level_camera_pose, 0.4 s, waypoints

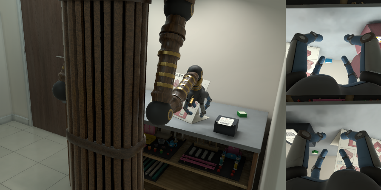R 351 509 1402, 23 89 40, -30 -33 90, 71, tips 0 -46 179, 45 0 179, 0 45 179, -45 0 179. L -118 509 1671, 23 89 40, -93 33 -19, 100, tips 0 60 179, 59 0 179, 0 -60 179, -60 0 179. Base. Camera 1447, 1 29 96, 100 -4 0
R588627601523589540470467590071t500500500i500500500m500500500r500500500 L470627668523589540407533481100t500500500i500500500m500500500r500500500 B500500500

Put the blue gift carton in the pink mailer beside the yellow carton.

R588636601523589540470467590072 L471636668m500501500
